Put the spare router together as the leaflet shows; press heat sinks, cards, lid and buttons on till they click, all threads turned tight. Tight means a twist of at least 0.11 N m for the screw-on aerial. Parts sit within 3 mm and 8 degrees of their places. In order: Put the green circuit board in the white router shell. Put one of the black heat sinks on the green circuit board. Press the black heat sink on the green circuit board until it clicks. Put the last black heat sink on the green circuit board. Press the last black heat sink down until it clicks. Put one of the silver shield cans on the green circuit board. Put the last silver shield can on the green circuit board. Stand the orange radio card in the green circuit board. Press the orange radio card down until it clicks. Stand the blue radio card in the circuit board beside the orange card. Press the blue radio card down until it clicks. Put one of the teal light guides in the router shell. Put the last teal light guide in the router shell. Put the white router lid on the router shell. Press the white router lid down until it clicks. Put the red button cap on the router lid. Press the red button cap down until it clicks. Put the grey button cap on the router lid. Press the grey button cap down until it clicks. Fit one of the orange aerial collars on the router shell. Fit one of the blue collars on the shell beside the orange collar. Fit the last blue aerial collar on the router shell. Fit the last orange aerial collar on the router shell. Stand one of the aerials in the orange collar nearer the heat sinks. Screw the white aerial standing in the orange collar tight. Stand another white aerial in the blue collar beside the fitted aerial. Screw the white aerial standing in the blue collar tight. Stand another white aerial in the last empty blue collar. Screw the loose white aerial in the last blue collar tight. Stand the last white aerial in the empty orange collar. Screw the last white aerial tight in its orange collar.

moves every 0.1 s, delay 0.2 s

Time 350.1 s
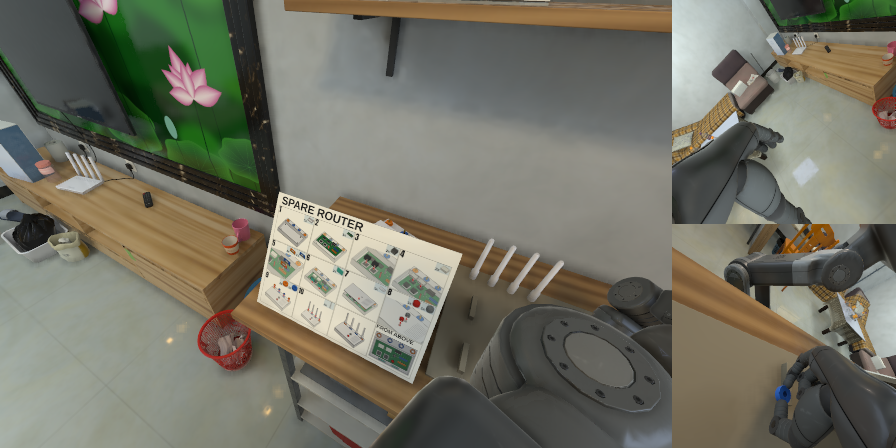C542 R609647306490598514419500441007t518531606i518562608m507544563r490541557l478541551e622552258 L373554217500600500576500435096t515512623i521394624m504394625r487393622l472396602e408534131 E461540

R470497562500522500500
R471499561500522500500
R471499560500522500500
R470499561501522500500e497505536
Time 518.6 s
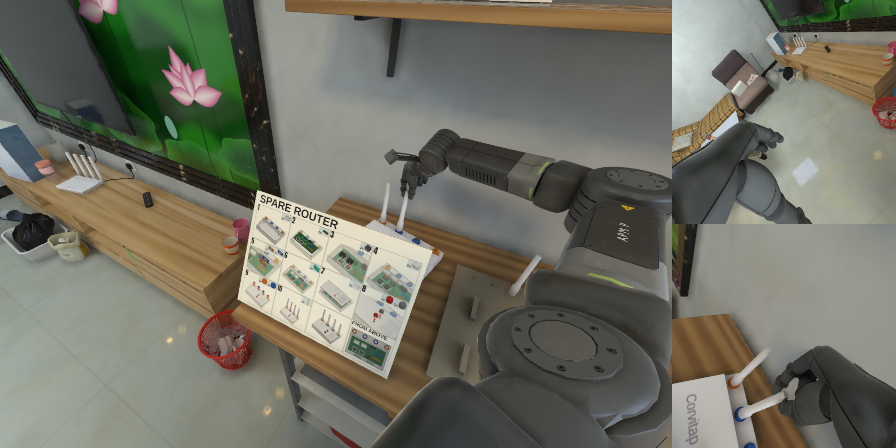C542 R553615414500600503499497600000t507540624i523554626m507544569r491540562l479540556e598557324 L373554217500600500576500435096t515512623i521394624m504394625r487393622l472396602e409535130 E461540

Rt510507498i497492496
Rt510508497i497491496
Rt510509497
Rt510510497i498489496r500500501
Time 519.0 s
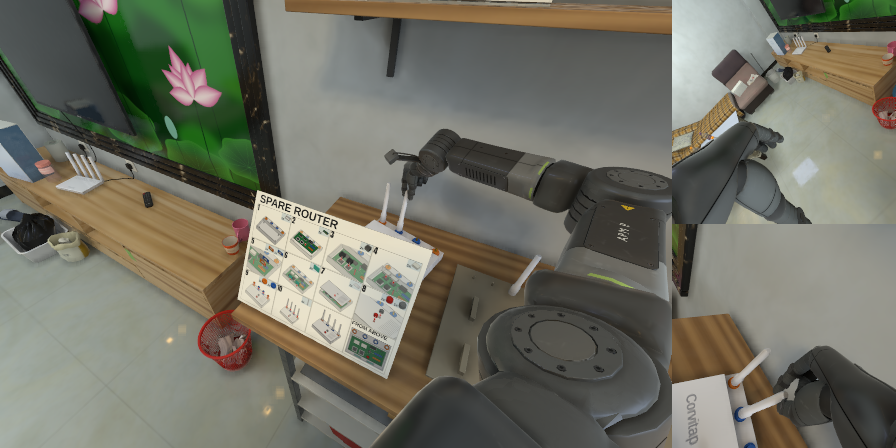C542 R554615414500600503499497600000t508538624i520556626m507544570r491540562l479540557e598557324 L373554217500600500576500435096t515512623i521394624m504394625r487393622l472396602e409535130 E461540

Rt510511496
hold
Rt504499500i498501500
Rt503496500i499503500
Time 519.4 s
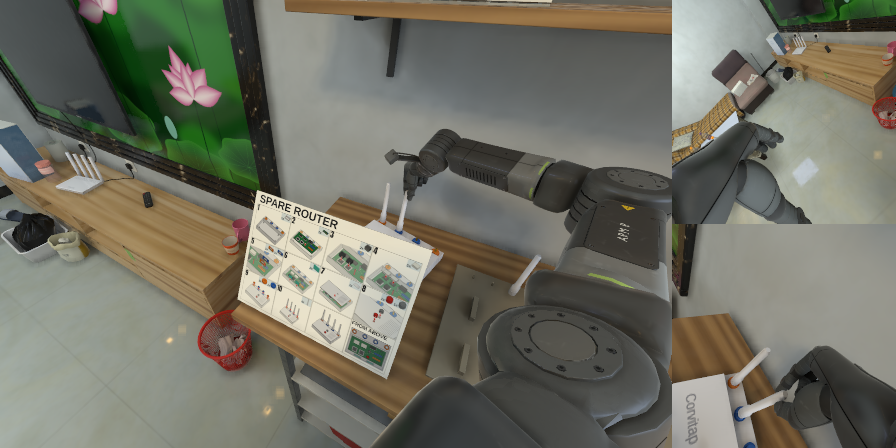C542 R554615414500600503499497600000t512537624i517556626m507544570r491540563l479540557e598557324 L373554217500600500576500435096t515512623i521394624m504394625r487393622l472396602e409535130 E461540

Rt503495500i499505500
Rt500496500i501504500
Rt494499500i505501500
Rt490503500i509497500
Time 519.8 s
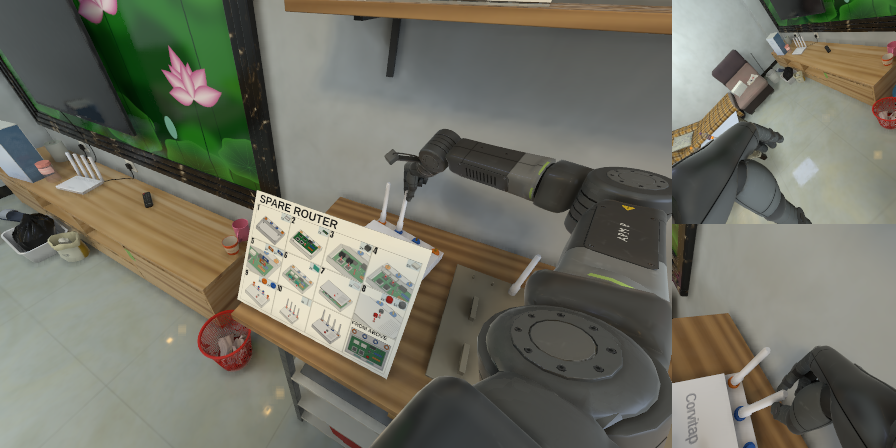C542 R554615414500600503499497600006t515532624i516561626m507544570r491540563l479540557e598557324 L373554217500600500576500435096t515512623i521394624m504394625r487393622l472396602e409535130 E461540

Rt490506500i510494500
Rt495507500i506494499
Rt502508499i499492498
Rt508511499i495489497
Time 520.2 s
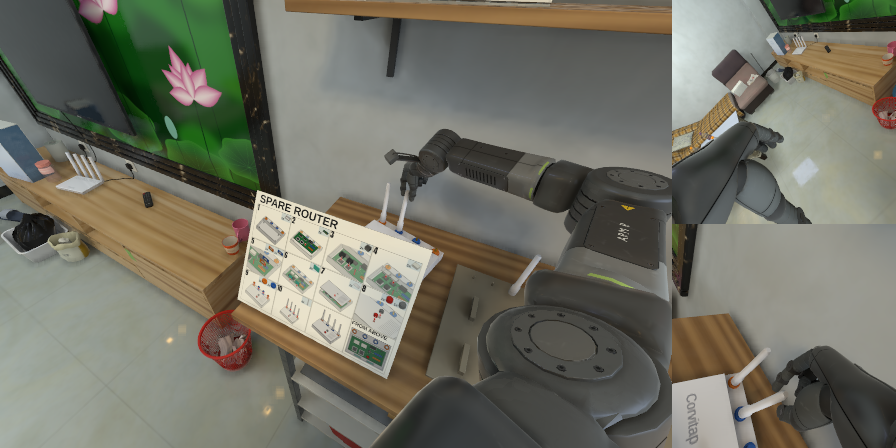C542 R554615414500600503499497600000t504536625i527556626m507544570r491540563l479540557e598557324 L373554217500600500576500435096t515512623i521394624m504394625r487393622l472396602e409535130 E461540

Rt510511498i494488496
Rt510506499i496492497
hold
Rt510506498i497492496
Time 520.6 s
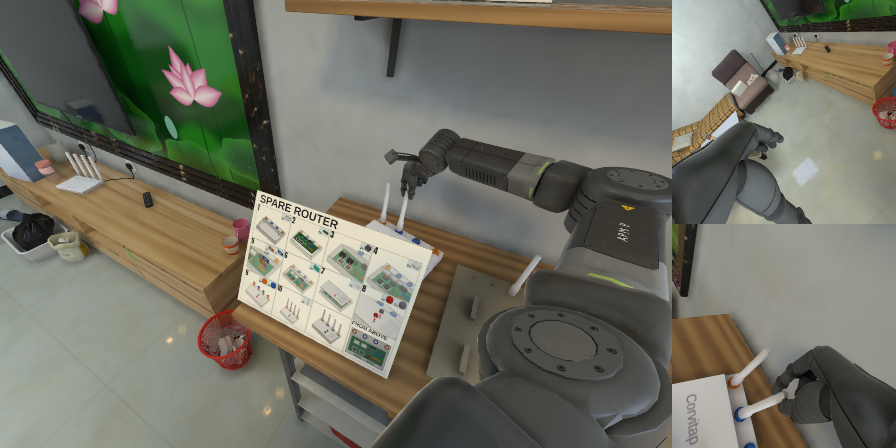C542 R553615414500600503499497600000t507540624i523554626m507544570r491540563l479540557e598557324 L373554217500600500576500435096t515512623i521394624m504394625r487393622l472396602e409535130 E461540

Rt511508497
Ri497491496
Rt510510497i497490496
Rt510511496
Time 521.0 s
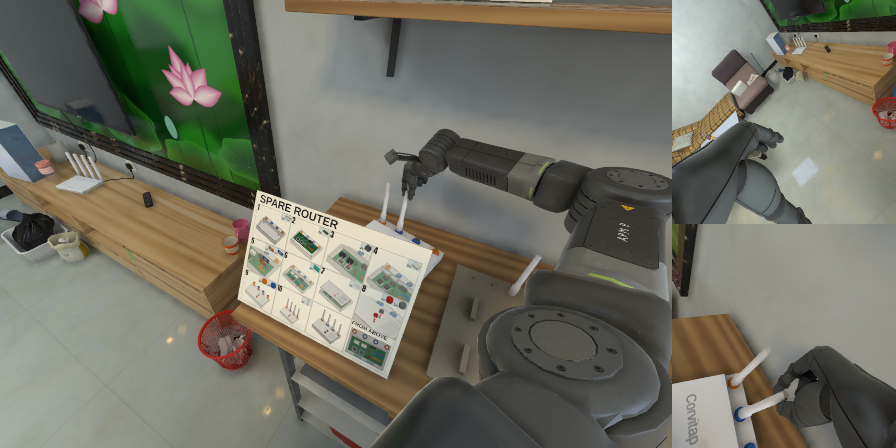C542 R554615414500600503499497600000t509538624i521555626m507544570r491540563l479540557e598557324 L373554217500600500576500435096t515512623i521394624m504394625r487393622l472396602e409535130 E461540

Ri498489496
hold
Rt504498500i499502500
Rt502495500i499505500
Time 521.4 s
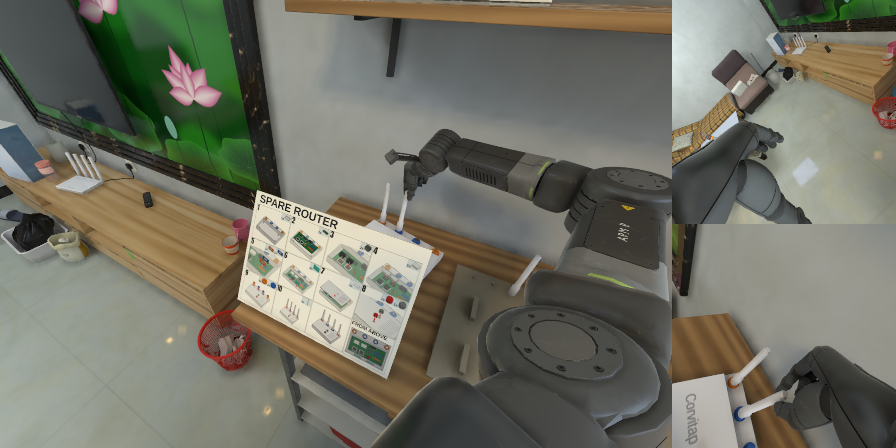C542 R554615414500600503500497600000t513536624i516556626m507544570r491540563l479540557e598557324 L373554217500600500576500435096t515512623i521394624m504394625r487393622l472396602e409535130 E461540

Rt501495500i500505500
Rt497497500i503503500
Rt492501500i508499500
Rt489505500i510495500
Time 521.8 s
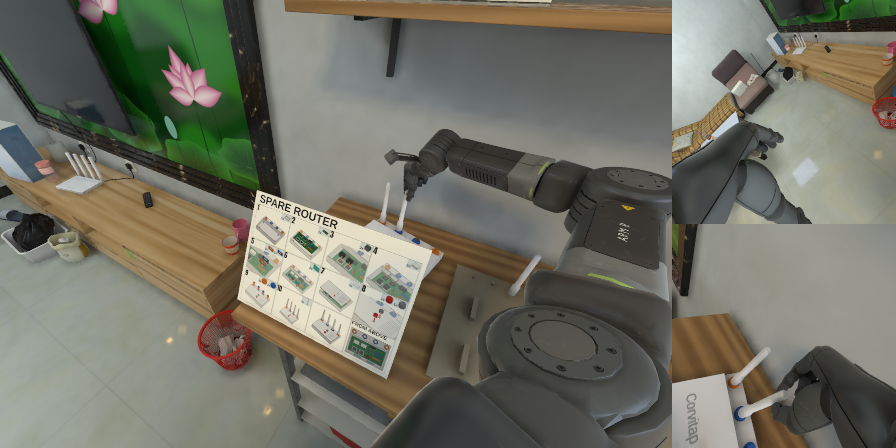C542 R554615414500600503499497600006t514531624i517561626m507544570r491540563l479540557e598557324 L373554217500600500576500435096t515512623i521394624m504394625r487393622l472396602e409535130 E461540

Rt492507500i507494500
Rt499508500i502493499
Rt507510499i497491497
Rt511511498i495488496
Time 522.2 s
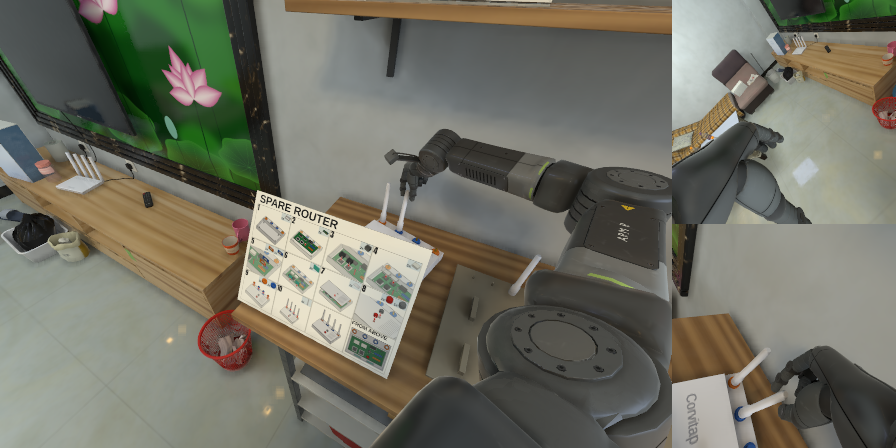C542 R554615414500600503499497600000t504539625i526554625m507544570r491540563l479540557e598557324 L373554217500600500576500435096t515512623i521394624m504394625r487393622l472396602e409535130 E461540

Rt510506499i495491497
Rt510505499i496492497
hold
Rt510507498i497491496
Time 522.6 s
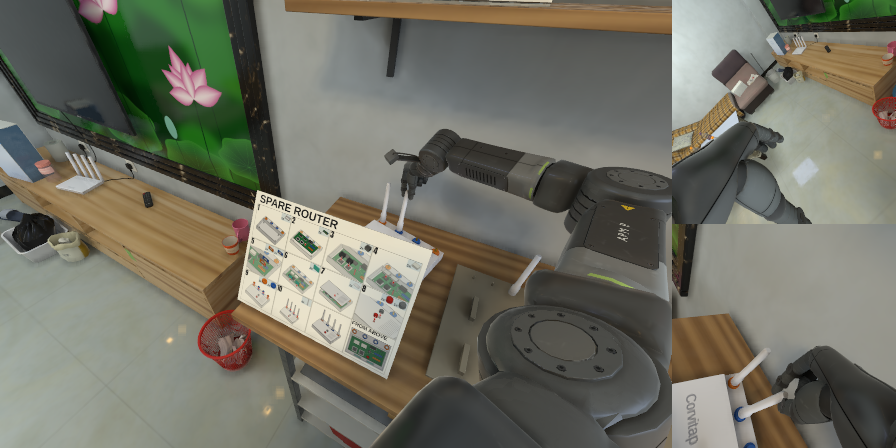C542 R554615415500600503499497600000t507540625i523554626m507544570r491540563l479540557e598557324 L373554217500600500576500435096t515512623i521394624m504394625r487393622l472396602e409535130 E461540

Rt510509497
Rt510509496i497490495
Rt510510496
Rt510511496i498489496
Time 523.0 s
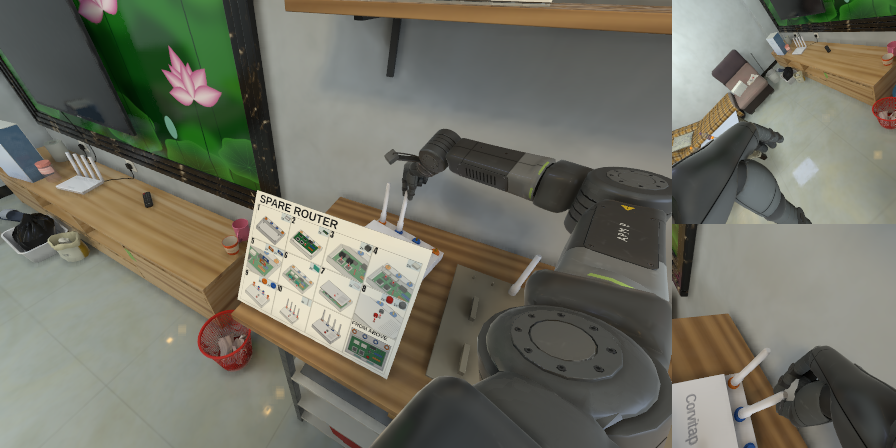C542 R554615414500600503499497600000t509538624i520556626m507544570r491540563l479540557e598557324 L373554217500600500576500435096t515512623i521394624m504394625r487393622l472396602e409535130 E461540

hold
Rt504498500i498501500
Rt503495500i499504500
Rt502494500i499505500
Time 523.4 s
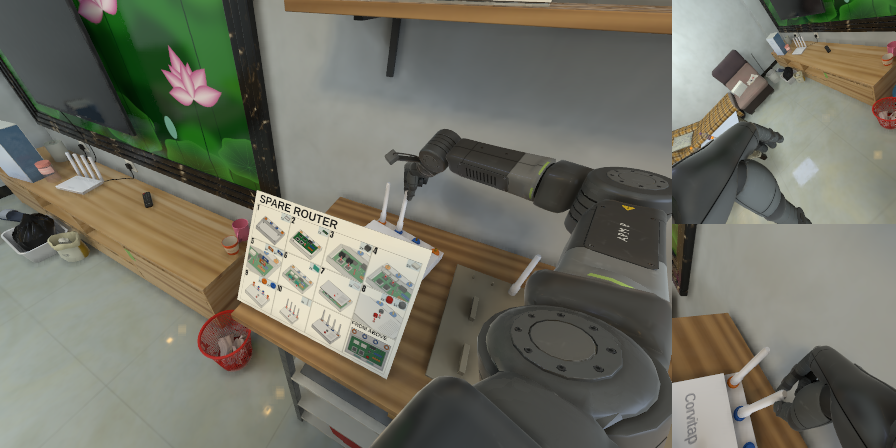C542 R554616414500600503499497600000t513536624i516556626m507544570r491540563l479540557e598557324 L373554217500600500576500435096t515512623i521394624m504394625r487393622l472396602e409535130 E461540

Rt499496500i502504500
Rt493500500i506501500
Rt490504500i510497500
Rt490506500i509494500
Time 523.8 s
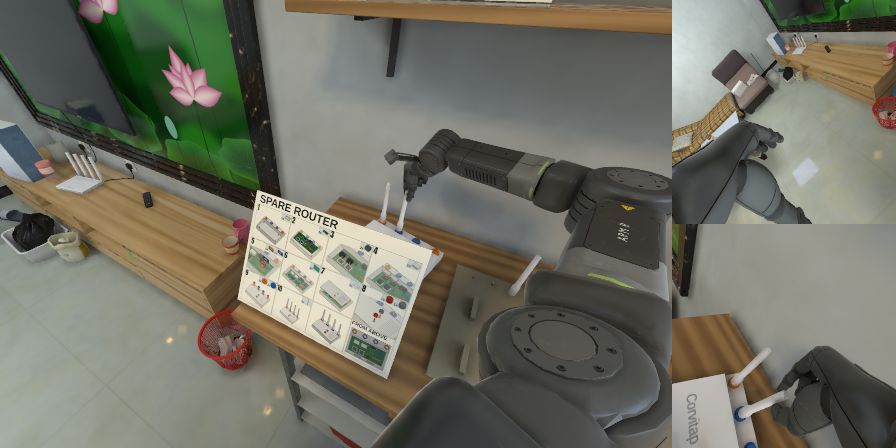C542 R553615414500600503499497600007t512531624i518561626m507544570r491540563l479540557e598557324 L373554217500600500576500435096t515512623i521394624m504394625r487393622l472396602e409535130 E461540

Rt496507500i504493499
Rt503509499i498491498
Rt510511499i495489497
Rt510511498i495489496
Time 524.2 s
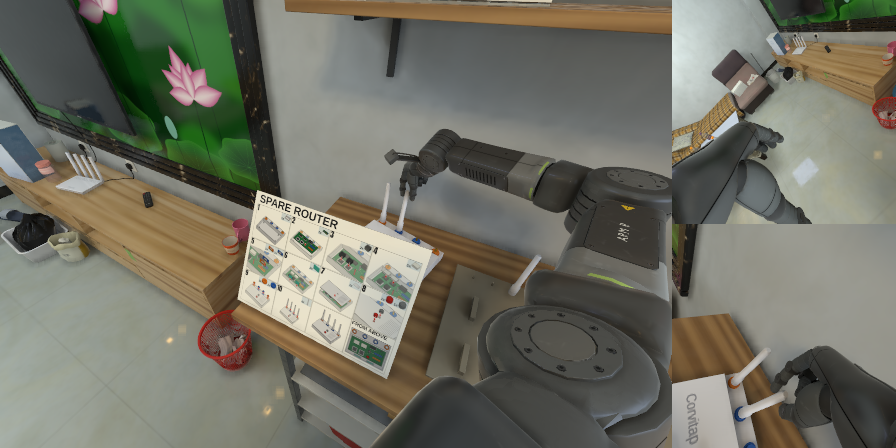C542 R553615414500600503499497600000t505540624i525553625m507544570r491540563l479540557e598557324 L373554217500600500576500435096t515512623i521394624m504394625r487393622l472396602e409535130 E461540

Rt510506499i496492497
Rt510506499
Rt511506498
Ri497491496
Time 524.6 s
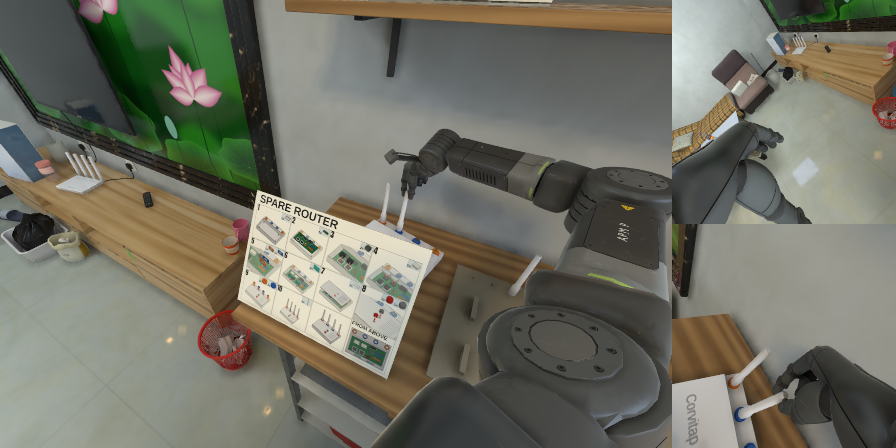C542 R554615415500600503499497600000t507540624i523554626m507544570r491540563l479540557e598557324 L373554217500600500576500435096t515512623i521394624m504394625r487393622l472396602e409535130 E461540

Rt511508497
Rt511510496i497490495
Ri497489495
hold
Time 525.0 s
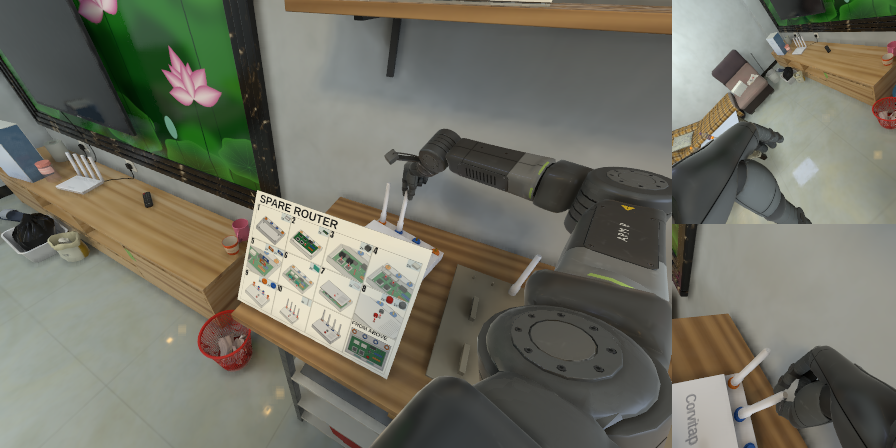C542 R554615414500600503499497600000t509538624i520556626m507544570r491540563l479540557e598557324 L373554217500600500576500435096t515512623i521394624m504394625r487393622l472396602e409535130 E461540

hold
Rt503497500i500503500
Rt502494500i499506500
Rt501495500i500505500
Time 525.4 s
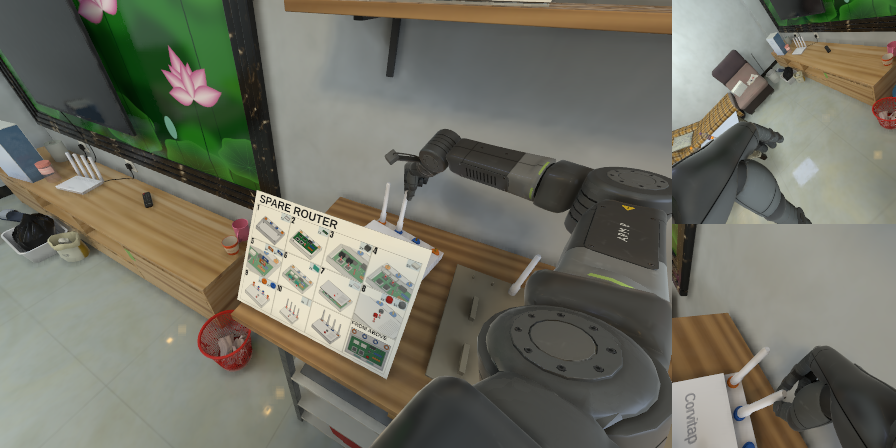C542 R554616414500600503499497600000t513536624i516557625m507544570r491540563l479540557e598557324 L373554217500600500576500435096t515512623i521394624m504394625r487393622l472396602e409535130 E461540

Rt496498500i504502500
Rt491502500i509498500
Rt489505500i510495500
Rt493506500i506494500
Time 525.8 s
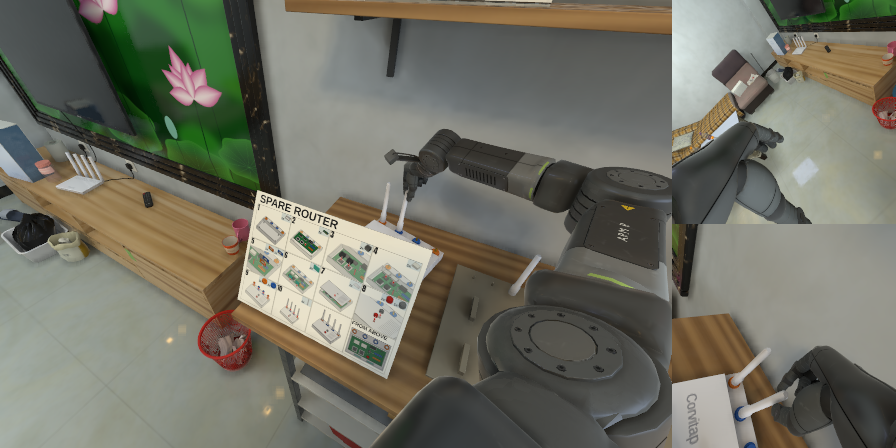C542 R554615414500600503499497600004t508533624i522560625m507544570r491540563l479540557e598557324 L373554217500600500576500435096t515512623i521394624m504394625r487393622l472396602e409535130 E461540

Rt501508500i501493499
Rt508510499i496490498
Rt511511498i495488496
Rt510506499i495492497
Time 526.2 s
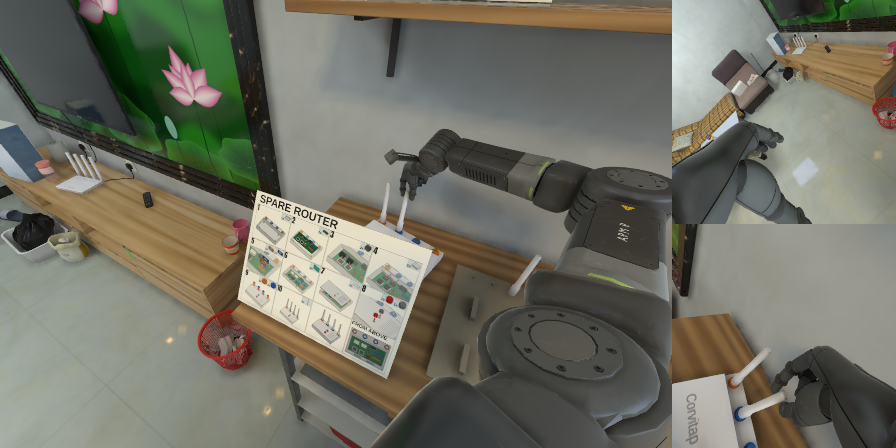C542 R554615414500600503499497600000t506540624i525554625m507544570r491540563l479540557e598557324 L373554217500600500576500435096t515512623i521394624m504394625r487393622l472396602e409535130 E461540

R499500500
Rt510506499
Rt510508497i497491496
Rt510509497
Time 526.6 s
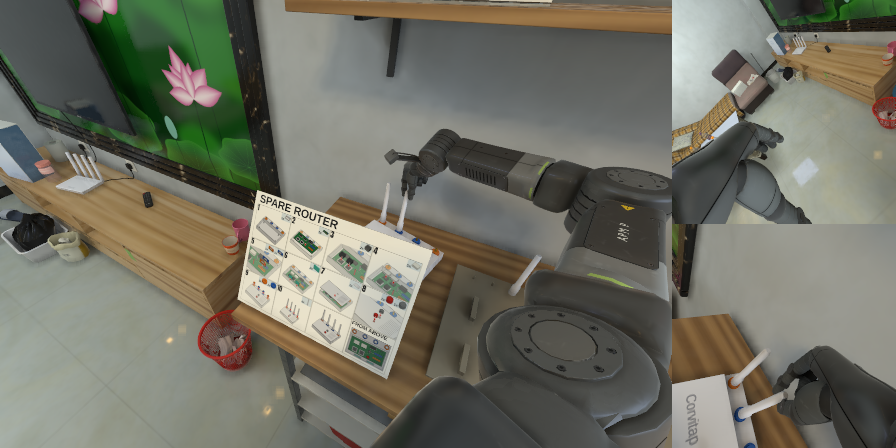C542 R554615415500600503499497600000t508539625i522555626m507544570r491540563l479540557e598557324 L373554217500600500576500435096t515512623i521394624m504394625r487393622l472396602e409535130 E461540

Rt510509496i497490495
Rt510510496
Rt510511496i499489496
hold
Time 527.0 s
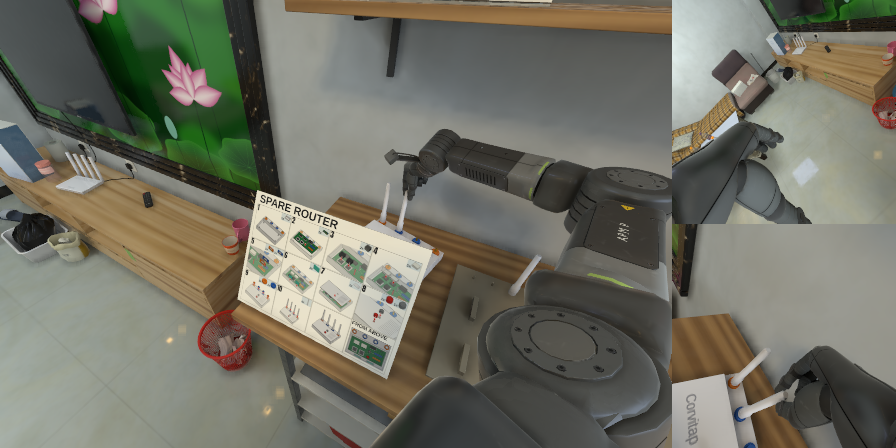C542 R554616414500600503499497600000t511537624i517556625m507544570r491540563l479540557e598557324 L373554217500600500576500435096t515512623i521394624m504394625r487393622l472396602e409535130 E461540

Rt504498500i499502500
Rt502495500i499505500
Rt502494500
Rt498497500i503503500
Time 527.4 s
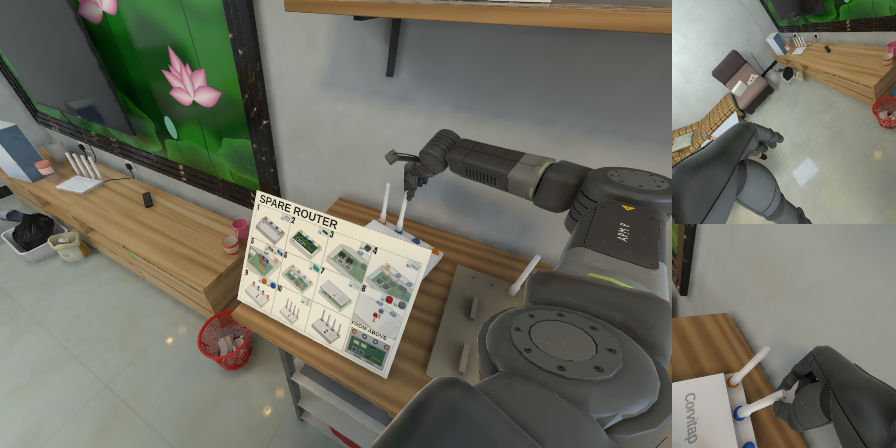C542 R554616414500600503499497600002t513534624i516558625m507544570r491540563l479540557e598557324 L373554217500600500576500435096t515512623i521394624m504394625r487393622l472396602e409535130 E461540

Rt493500500i507500500
Rt489504500i510496500
Rt491506500i509494500
Rt497508500i503493499
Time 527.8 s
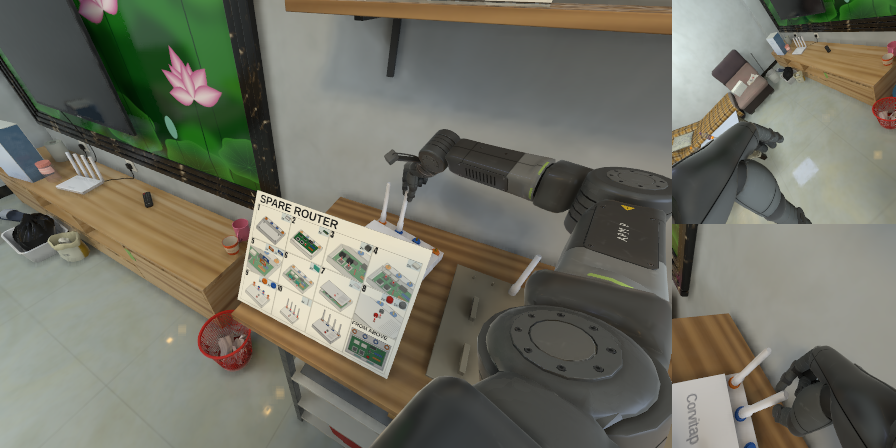C542 R553616414500600503499497600003t506533624i525559625m507544570r491540563l479540557e598557324 L373554217500600500576500435096t515512623i521394624m504394625r487393622l472396602e409535130 E461540

Rt505510499i497491498
Rt510511499i494489497
Rt511506499i495491497
Ri496492497
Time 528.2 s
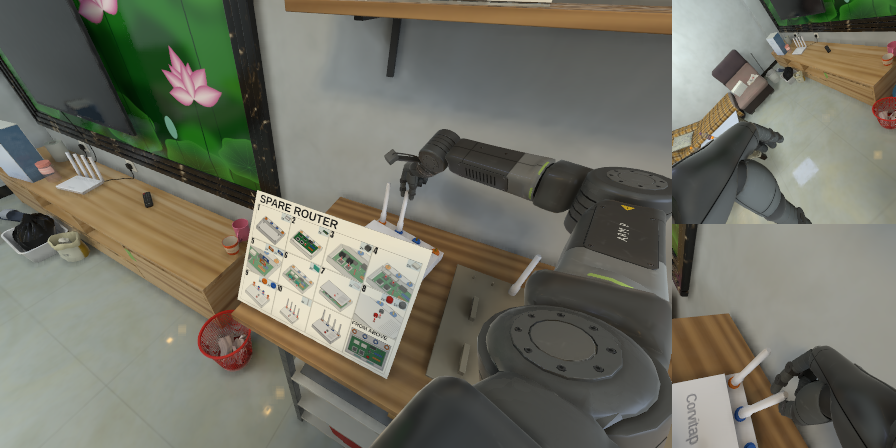C542 R553616414500600503499497600000t506541624i524553625m507544570r491540563l479540557e598557324 L373554217500600500576500435096t515512623i521394624m504394625r487393622l472396602e409535130 E461540

Rt510506499i497492497
Rt510507498
Rt510508497i497491496
Rt510509496
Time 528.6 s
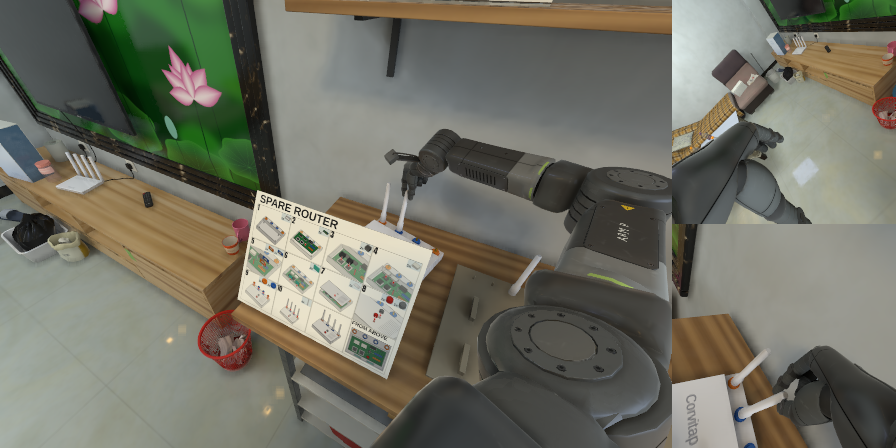C542 R554615415500600503499497600000t508538624i522555626m507544570r491540563l479540557e598557324 L373554217500600500576500435096t515512623i521394624m504394625r487393622l472396602e409535130 E461540

Rt510510496i497489495
Rt509512496
hold
Rt503500500i499501500
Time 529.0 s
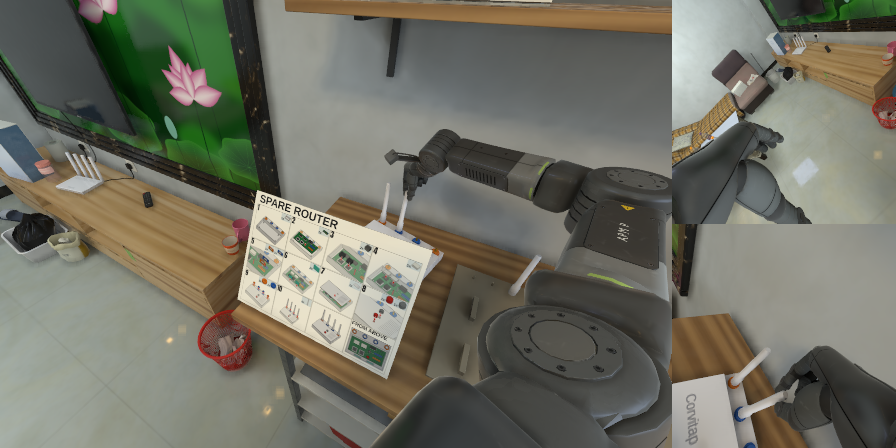C542 R554616414500600503499497600000t512536624i516556625m507544570r491540563l479540557e598557324 L373554217500600500576500435096t515512623i521394624m504394625r487393622l472396602e409535130 E461540

Rt503497500i500503500
Rt502495500i499505500
Rt500496500i501504500
Rt494499500i505501500
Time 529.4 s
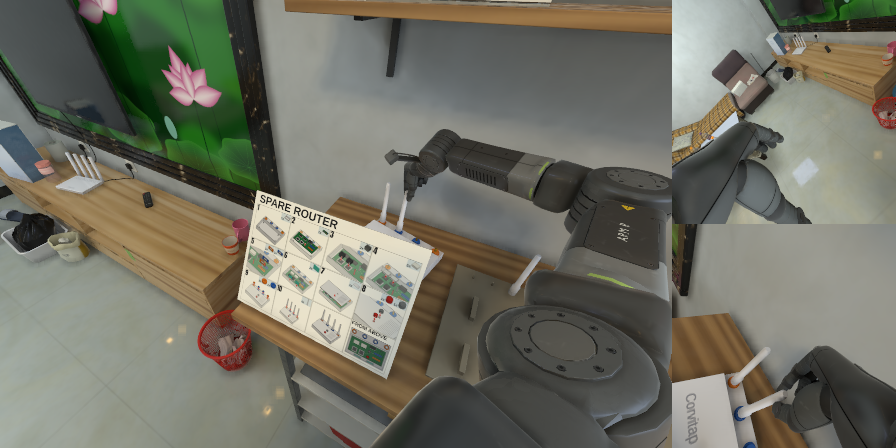C542 R554616414500600503499497600004t514533624i516559626m507544570r491540563l479540557e598557324 L373554217500600500576500435096t515512623i521394624m504394625r487393622l472396602e409535130 E461540

Rt490503500i509497500
Rt490506500i510494500
Rt495507500i506494500
Rt502509499i499492498
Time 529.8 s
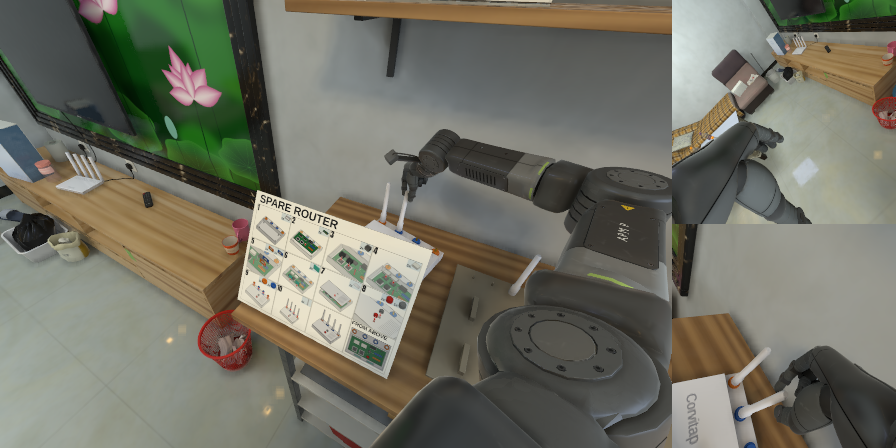C542 R554616414500600503499497600001t504535625i526557626m507544570r491540563l479540557e598557324 L373554217500600500576500435096t515512623i521394624m504394625r487393622l472396602e409535130 E461540

Rt509511499i495489497
Rt510511498i494488496
Rt510505499i496492497
hold
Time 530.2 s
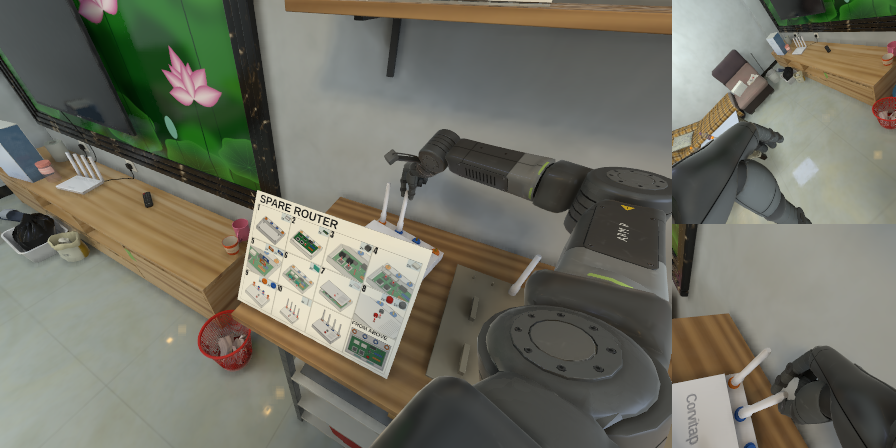C542 R553615414500600503499497600000t506541624i523553626m507544570r491540563l479540557e598557324 L373554217500600500576500435096t515512623i521394624m504394625r487393622l472396602e409535130 E461540

Rt510506498i497492496
Rt510508498
Rt511509497i497491496
Ri497490495
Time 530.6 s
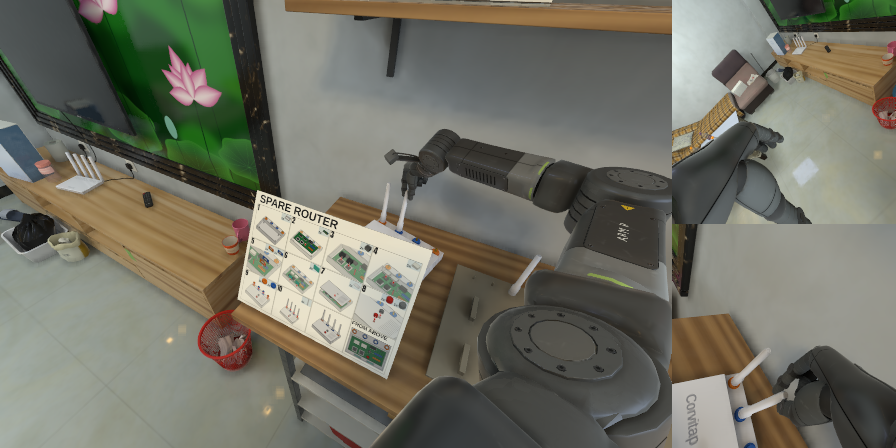C542 R554616414500600503499497600000t508538624i521555626m507544570r491540563l479540557e598557324 L373554217500600500576500435096t515512623i521394624m504394625r487393622l472396602e409535130 E461540

Rt510511496
Ri499488496
hold
Rt504497500i499502500
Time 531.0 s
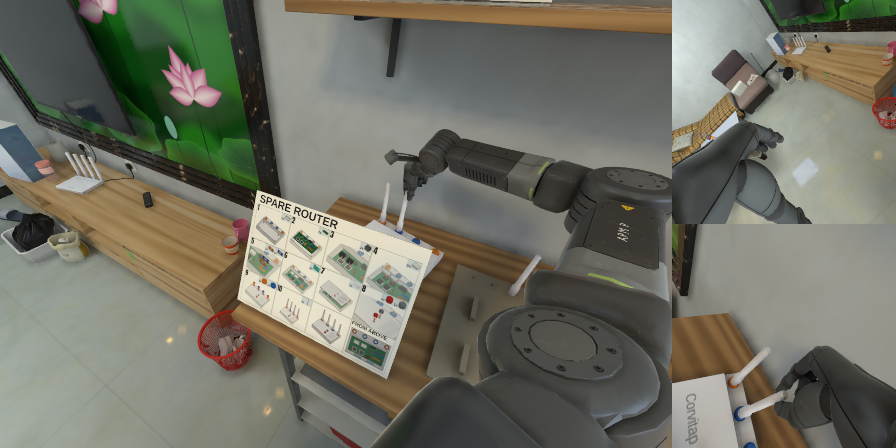C542 R554616414500600503499497600000t512537624i517556625m507544570r491540563l479540557e598557324 L373554217500600500576500435096t515512623i521394624m504394625r487393622l472396602e409535130 E461540

Rt503494500i499505500
Rt502495500
Rt497498500i503503500
Rt492502500i508499500
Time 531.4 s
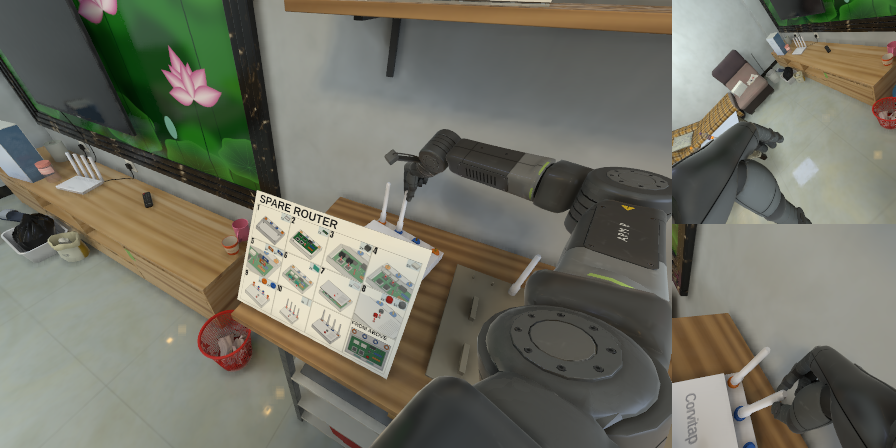C542 R553616414500600503499497600006t515531624i516561626m507544570r491540563l479540557e598557324 L373554217500600500576500435096t515512623i521394624m504394625r487393622l472396602e409535130 E461540

Rt489505500i510496500
Rt492507500i508494500
Rt498507500i502493499
Rt506510499i497490498
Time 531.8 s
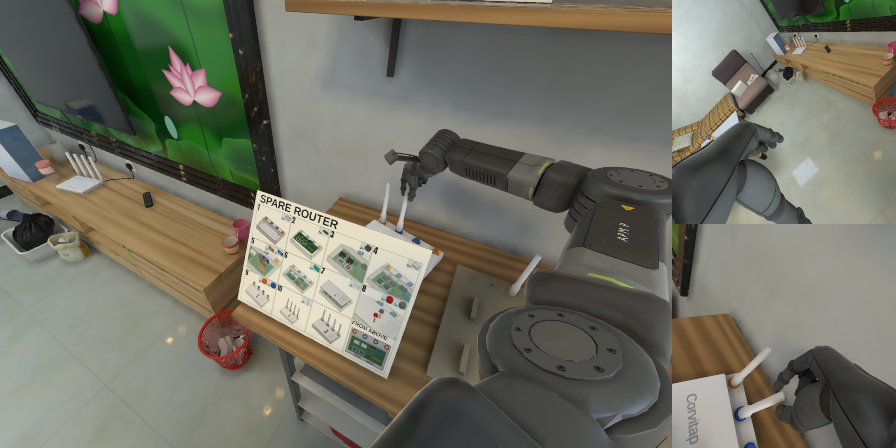C542 R553616414500600503499497600001t504535625i526557626m507544570r491540563l479540557e598557324 L373554217500600500576500435096t515512623i521394624m504394625r487393622l472396602e409535130 E461540

Rt510511498i494488496
Rt511506499i495491497
Ri496492497
Rt510506498
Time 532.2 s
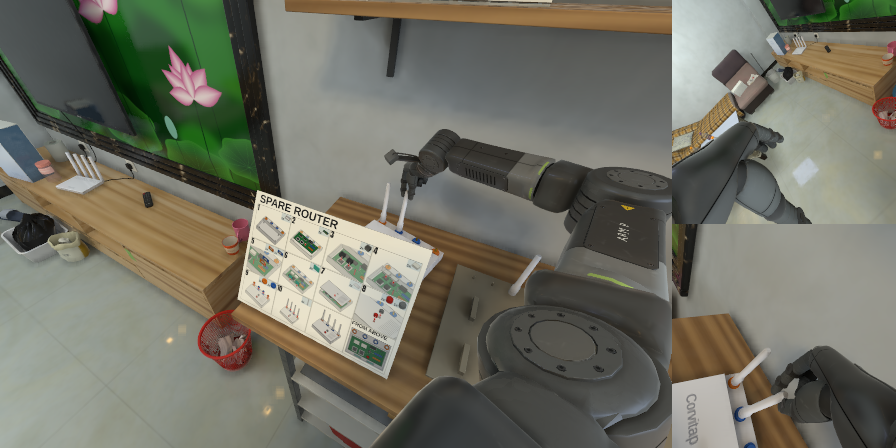C542 R553615414500600503499497600000t507540625i523554626m507544570r491540563l479540557e598557324 L373554217500600500576500435096t515512623i521394624m504394625r487393622l472396602e409535130 E461540

Rt510507498i497491496
Rt510508497
R499500500t510510496i497490495
Rt510511496
